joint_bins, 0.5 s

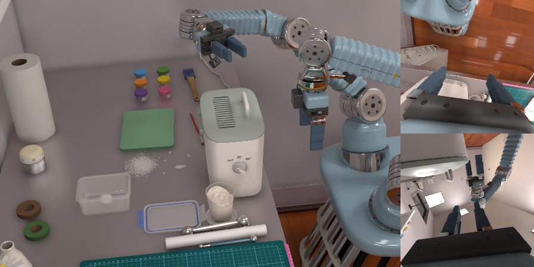R joints -16 38 4 48 70 98 -80, 497 53 1029, -42 91 0, -91 -42 0, 32. L joints -23 -6 -3 85 -20 107 15, 349 258 908, 0 0 -100, 0 100 0, 94. Torso joints 246. Camera 668 1432 1719, -4 -83 -55, -99 9 -6

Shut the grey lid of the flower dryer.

128 128 128 128 128 128 128 88 128 128 128 128 128 128 128 255 128
